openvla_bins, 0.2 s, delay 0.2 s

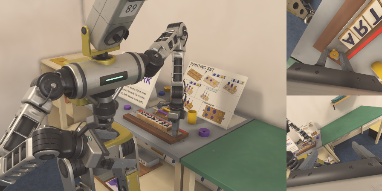R -59 143 823, 77 16 62, 48 49 -73, 110. L 162 178 1541, 0 93 37, 38 -34 86, 38. Base. Camera 1579, 0 -93 -37

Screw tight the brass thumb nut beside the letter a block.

128 128 128 128 128 128 255 128 128 128 128 126 127 1 128 128 128
